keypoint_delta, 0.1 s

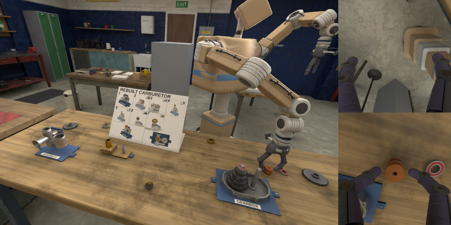R 486 515 520, 0 100 0, 100 0 -1, 48, tips 0 -32 146, 0 32 147. L 904 151 986, 0 100 0, -81 0 -58, 126, tips 0 75 146, 0 -74 147. Base. Camera 544, 2 44 90, 100 -5 0

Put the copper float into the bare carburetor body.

R500500500509500500491500500t500505500i500495500 L500500500500500500500500500 B500500500
